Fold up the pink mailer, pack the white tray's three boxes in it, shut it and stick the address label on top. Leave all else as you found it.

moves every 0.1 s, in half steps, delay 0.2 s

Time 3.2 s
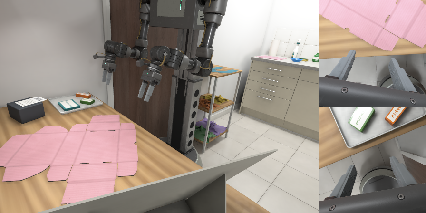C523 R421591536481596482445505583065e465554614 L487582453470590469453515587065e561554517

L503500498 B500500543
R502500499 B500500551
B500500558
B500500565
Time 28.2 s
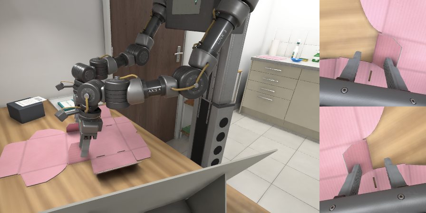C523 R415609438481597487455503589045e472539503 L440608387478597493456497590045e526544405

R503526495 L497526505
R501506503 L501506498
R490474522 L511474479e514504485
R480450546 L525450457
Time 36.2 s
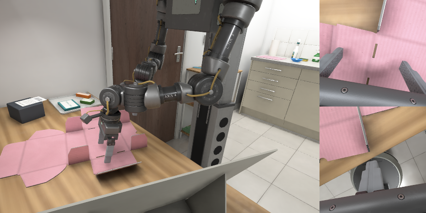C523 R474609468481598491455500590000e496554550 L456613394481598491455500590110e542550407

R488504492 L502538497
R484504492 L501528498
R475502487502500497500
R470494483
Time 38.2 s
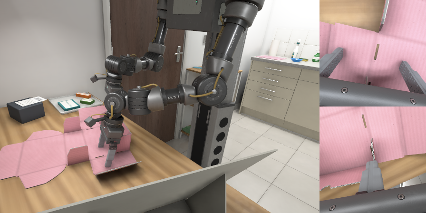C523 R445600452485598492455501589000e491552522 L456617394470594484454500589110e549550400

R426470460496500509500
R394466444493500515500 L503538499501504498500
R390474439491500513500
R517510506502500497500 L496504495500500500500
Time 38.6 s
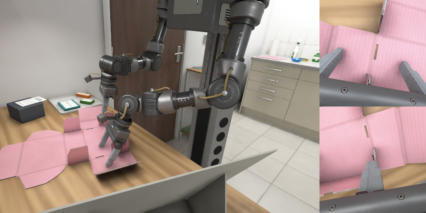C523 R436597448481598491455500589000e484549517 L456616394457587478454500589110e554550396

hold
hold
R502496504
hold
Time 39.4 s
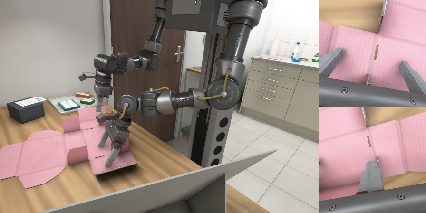C523 R435597447482598491455500589000e485549518 L455616394458588478454500589110e554550396

R383496437491498518500
R383500434492496516500
R389504436491496513500 L500518500
R402522445495498508500 L500526500
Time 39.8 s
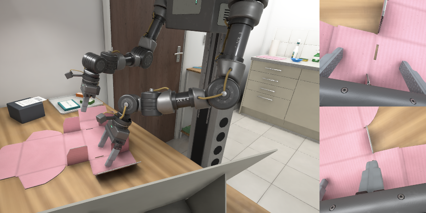C523 R418595439473595487454499589000e476544512 L455616394457588478454500589110e554550396

R418544454 L500532500
R446558470 L500536500
R472564484
R496558500
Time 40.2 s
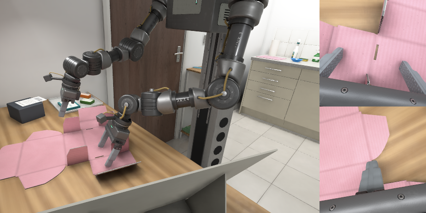C523 R400598430467593483453500588000e464532499 L455616394457588478454500589110e553550396

R508542505
R520528510
R525516513
R523500512501500498500
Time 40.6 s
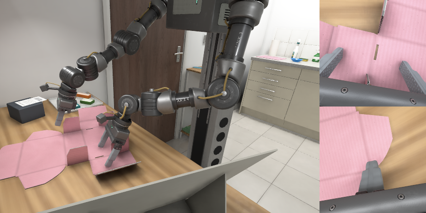C523 R398607429467593483453500588000e461525492 L455616394457588478454500589110e553550396

R526494515504500493500
R531486515506500490500 L499536497
R531482518506500490500
R535482520
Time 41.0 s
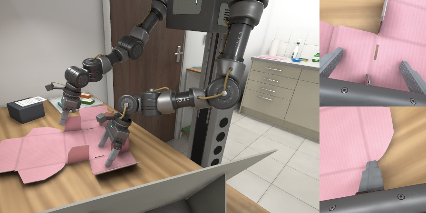C523 R402605431467593482453500588000e466533499 L455616394457588478455500589110e553550396

R536484521
R541488521502500497500
R541494524
R543500523
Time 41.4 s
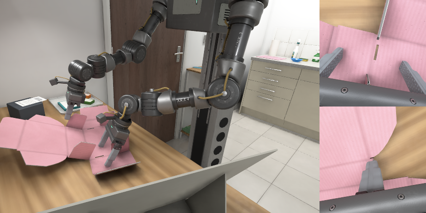C523 R408600434469594483453500588000e470539506 L455616394457588478455500589110e553550396

R543506525502500497500
R543512525
R543518525503500499500 L499534497
R540524523503500499500 L499526497501496498500
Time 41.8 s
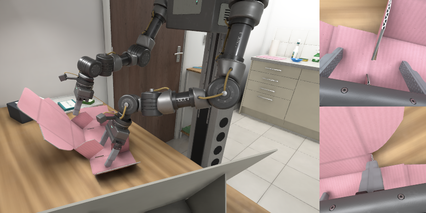C523 R416597438469593483453501588000e476544513 L455616394457588478455500589110e553550396

R536528521 L498514499502496497500
R525528513501500498500 L500510500502496497500
R512522508 L500510500502496497460
L500510500501496498460
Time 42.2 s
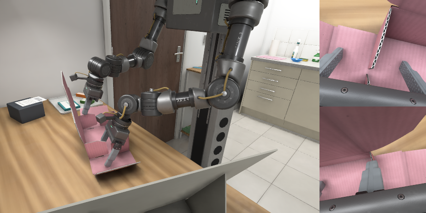C523 R424599442468593483453500588000e479548519 L455616394458588479455500589110e553551397

L498510499501496498460
L498510499500498500460
L498510499500498500460
L499510497500498500460
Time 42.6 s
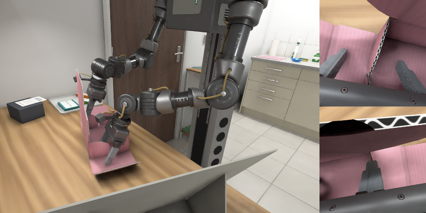C523 R425599443468593483453500588000e480548520 L455616394459589479454500589080e553550397

L498510499500500500460
L497510501500500500460
L497510501500500500470
hold
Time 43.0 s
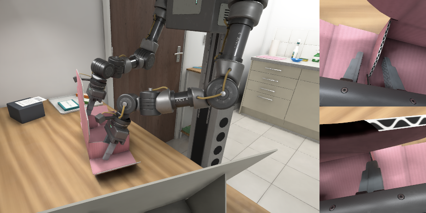C523 R425600443468593483453500588000e480548520 L455616394459589479453500588023e552550397

hold
L500510496499500502500
hold
L499518497
L501524498
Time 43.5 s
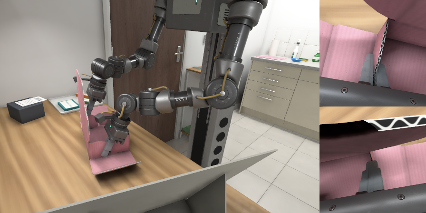C523 R425600443468593483453500588000e480548520 L455616394459589479453500589003e552550397

L501526498
hold
hold
R502488508501502498500
R508466522500502500540 L502526497500500500500
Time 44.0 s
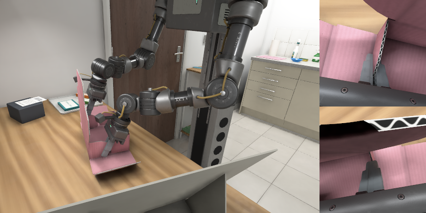C523 R425600443468593483453500588000e480548520 L455616394459589479453500588003e552550397

R492458542489500510540
R472472563477496521540e516520601
R458492580472494525540e526520619
R458502587474492522530e535516615
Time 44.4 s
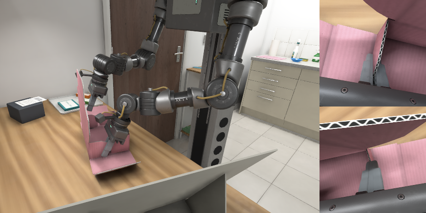C523 R425594448465591480453502588007e482550530 L455616394459589479453500588003e552551397

R464512589483492515500e544512595
R472518589490494508500e543508573
R481526585498496499500e538504548
R489532581504500491500e529502528
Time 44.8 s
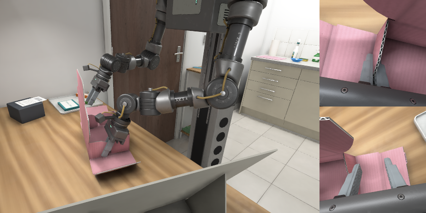C523 R419594465455582465448508585045e490553548 L455616394459589479453500588003e553551397

R497538564508502484500e520504506
R503546547509504482500e510504492
R506566520507502485500e498500496
R507580497
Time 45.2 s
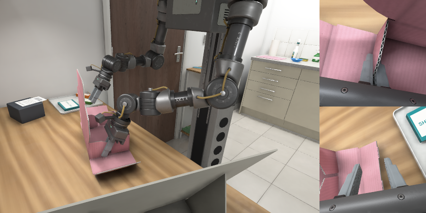C523 R418600480460585466449510585045e494554551 L455616394459589479453500588003e553551397

R512564477
R515530465503500499495
R516492460
R514472464500500500495
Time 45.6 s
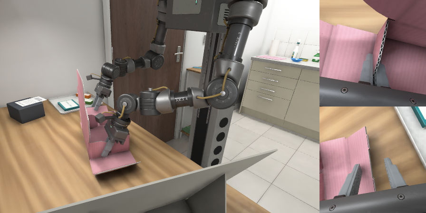C523 R420611480464588468450510586045e493553551 L455616394459589479453500588003e553550397

R512462470
R513464468500500500495
R513468465
R514476464501500498489
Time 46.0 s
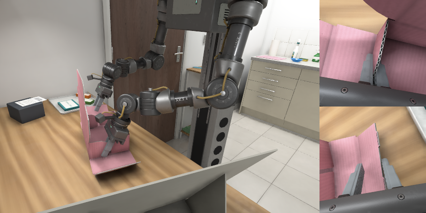C523 R423606473464588468450510586031e494554548 L455616394459589479453500588003e553550397

R507498474
R500518486498498499500
R494524494
hold
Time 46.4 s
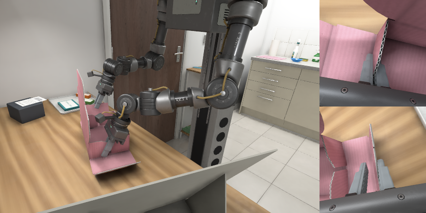C523 R425603468464588469450510586020e493554545 L455616394459589479453500588003e553550397

hold
R497502498501500498480
hold
hold
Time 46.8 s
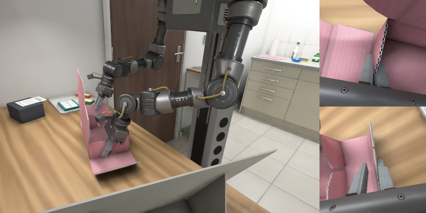C523 R425605468464587468449511586020e493554545 L455616394459589478453500588003e553550397

hold
hold
hold
hold
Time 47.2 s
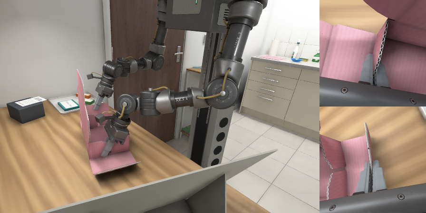C523 R425605468464588468450511586003e493554545 L455616394459588478453500588003e553550397

hold
hold
hold
R496506495
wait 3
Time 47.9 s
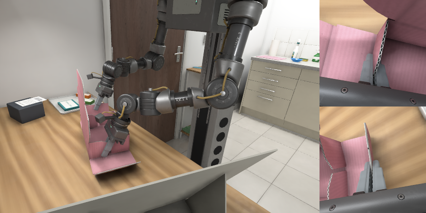C523 R425605468464588468451511586003e493554545 L455616394459589478453500588003e552550397

R502474489505500503500
R506444480510504506500
R515424462516506508500
R521426449518506509500
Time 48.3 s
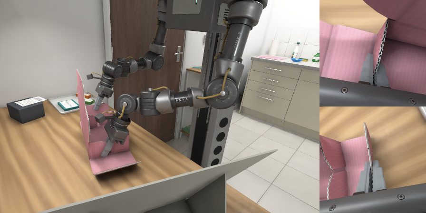C523 R425604468464588469451510587003e493554545 L455616394459588478453500588003e553550397

R528438435515508510500
R532450428513510509500
R533466426513510509500
R530478434512510508527
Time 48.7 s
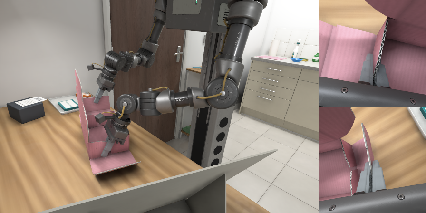C523 R430589459457589483456495589003e473547540 L455616394459588478453500588003e552550397

R512488467502506504500
R488490507491500499540
R467486552481494500538
R450480577476490504534
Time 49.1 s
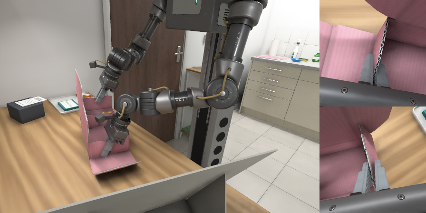C523 R434585450453588490459488591024e467544533 L455616394458588479453499588003e553550397

R431484589475490510500
R415498588476490511510e595532585
R416520591477492514500e604528567
R428544590480492513500e589516562
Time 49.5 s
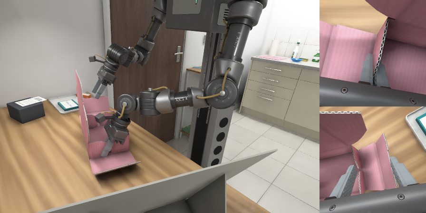C523 R425582464451584475454500589070e479549551 L455616394459588478453500588003e552550397

R453576570485492509500e549504553
R472602539490492501500e520498532
R494618501492492497500
R511608469493494496497
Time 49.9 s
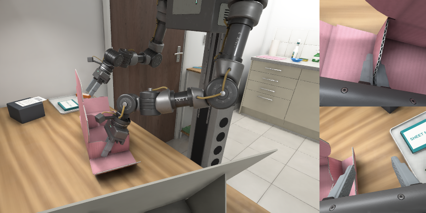C523 R414591479448576462449507586070e491551560 L455616394459588478453500588003e552551397

R526580441495494492500
R533542426496494488495
R534504429498494485500
R530480438499494483497
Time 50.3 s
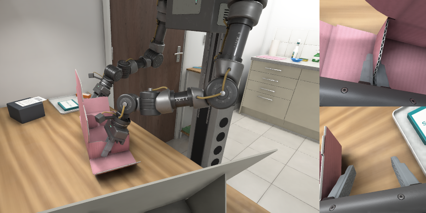C523 R416609474452576457446513583065e492553554 L455616394459588478453500588003e552550397

R521460452502494482500
R518452457500492481500
R515444462499494483500
R515442462498494485500
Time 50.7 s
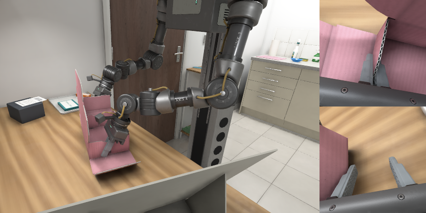C523 R422605464462581454444520581062e491553546 L455616394458588479453499588003e553550397

R518450461501496487500
R517462459503498488493
R521482452
R522500450502500497487
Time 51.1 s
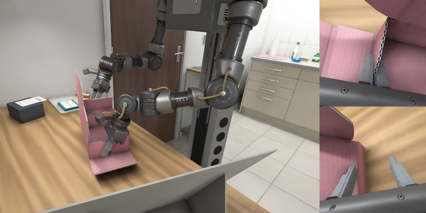C523 R425595458471583453443525579062e491553539 L455616394458588479453499588003e553550397

R522520455504502500500
R517528466509506504500
R510526480
hold
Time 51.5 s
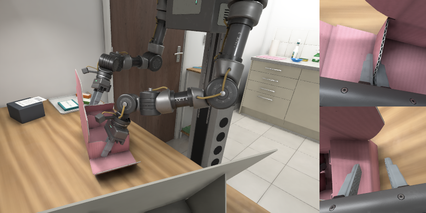C523 R429594449473585454444525579047e490553533 L455616394458588478453500588003e552550397

hold
hold
R506516487509504504490
R514530478516508508487
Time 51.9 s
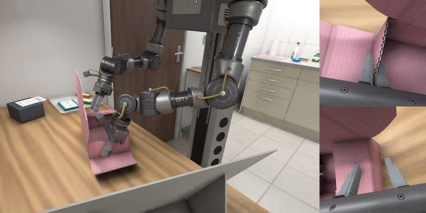C523 R430596447470586457446522581047e488552534 L455616394458588478453500588003e552550397

R515542476523512512500
R509552487526514512496
R502552497522512510500
R498546503517510506491
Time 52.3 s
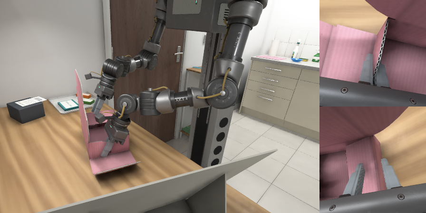C523 R433600444464587468450511586031e480550533 L455616394458588478453500588003e552550397

R495540508511506505500
R496538507508504503500
R491540511511506505500
R488542516517508506500
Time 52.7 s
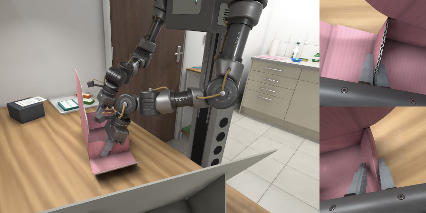C523 R433608445458588479455500589022e476548530 L455616394458588478453500588003e552550397

R486532515515508507500
R489520510
L504526498
R495506504503500499492
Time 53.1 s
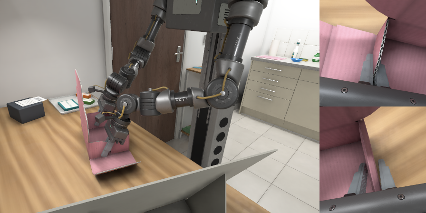C523 R432613446454588487459492591023e474547526 L455616394458588478453500588003e552550397

hold
hold
hold
R493508503
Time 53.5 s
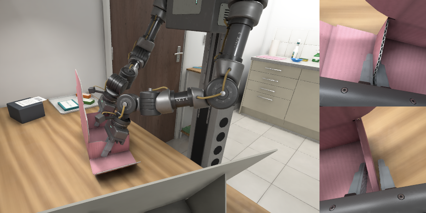C523 R432613446454588487458492591018e474547527 L455616394458588478453500588003e553550397

R493516503503502499496
R493528503
R493540503
R496546502
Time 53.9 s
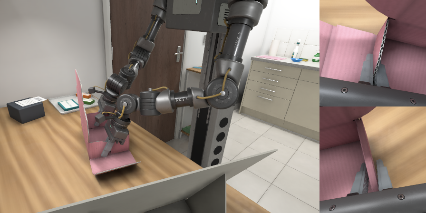C523 R432614447454588486458492591016e474547526 L455616394458588478453500588003e552550397

R494546501
hold
R493536500500498504507
hold
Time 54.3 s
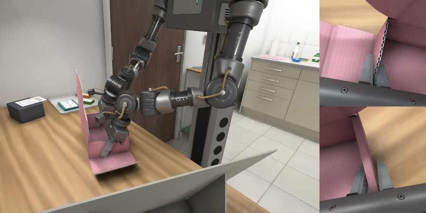C523 R432616447456589489460492591017e475547525 L455616394458588478453500588003e552550397

hold
hold
hold
hold
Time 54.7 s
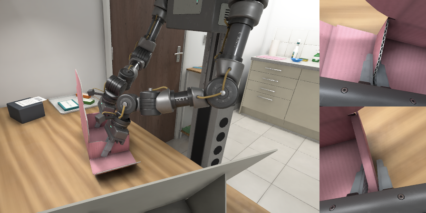C523 R432616447456589489459492591017e475547525 L455616394458588478453500588003e552550397

hold
hold
hold
R495516492489494502490 L502514501502502497514
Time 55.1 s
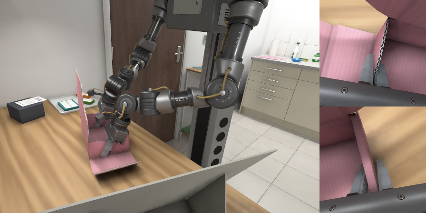C523 R432616447457589489459492591017e475547524 L455616394458588478453500588003e552550397

R496498488482488498500 L499498502
R495494490482488498500 L499458502
R496498495491494503500 L497414501500502500500
L499378502
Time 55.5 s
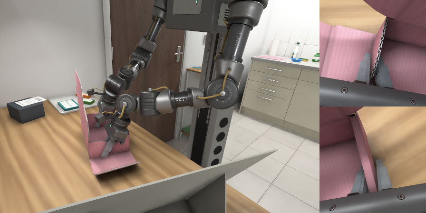C523 R432615446460590481455499589010e477549529 L455616395460589479454500589017e553551397

L506380494499502502528
L518418464497504512500
L533468433494510525500e579498470
L551506409492514528500e603492454
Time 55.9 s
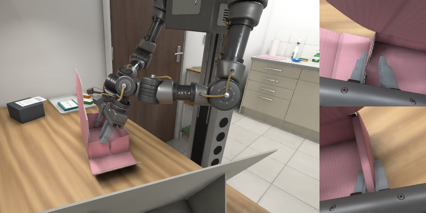C523 R432615445459589479454500589009e477548529 L455597394459589480455500589030e555551398

L560516406494514525500e600486455
L563522412500510514500e580484464
L563526420505506503500
L560528432509502494500
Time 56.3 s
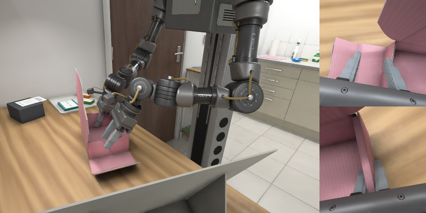C523 R432615445459589479454500589009e477548529 L464595378443580480463496593045e574549390

L556528443513498487500
L548530462516494482500
L535532475515492481500
L517556496509494487500
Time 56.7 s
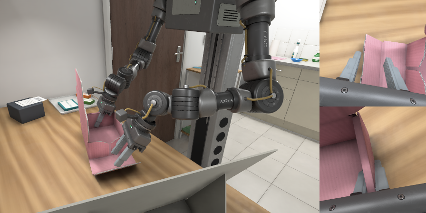C523 R432615445459589479454500589009e477549529 L475600366446583486463492593045e578547385

L501576510
L488564526
L482526536500500500495
L479490536
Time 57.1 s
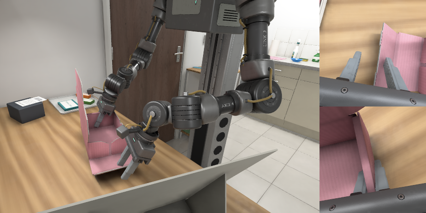C523 R432615445459589479454500589009e477549529 L478610365453588489460490591045e576548386

L482470531500500500490
L484462528
L484462528500500500495
L482466531
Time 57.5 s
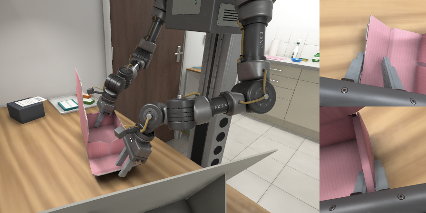C523 R432615446459589479455500589009e477548529 L475609371453588489460490591035e574549389

L482474531500500500490
L486496522
L493518507503500499500
L497522498
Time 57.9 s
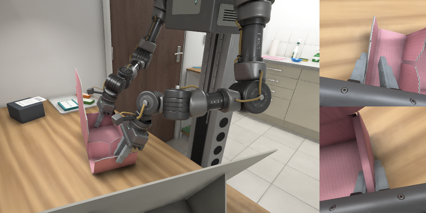C523 R432615446459589479455500589009e477549529 L472603377453588489460490591020e572550392

hold
hold
L500502500500502500480
hold
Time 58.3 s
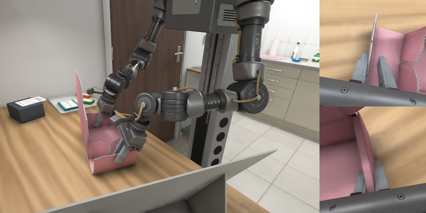C523 R432615446459589479455500589009e477549529 L471605377453588490460489591020e571550391

hold
hold
hold
hold
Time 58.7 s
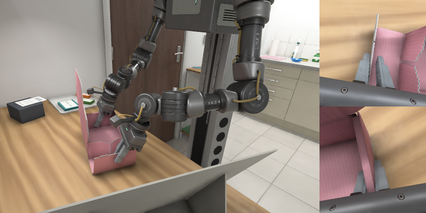C523 R432615446459589479455500589009e477549529 L471606377453588490460489591004e571550391

hold
hold
L496470509494500498500
L491442518489498495500
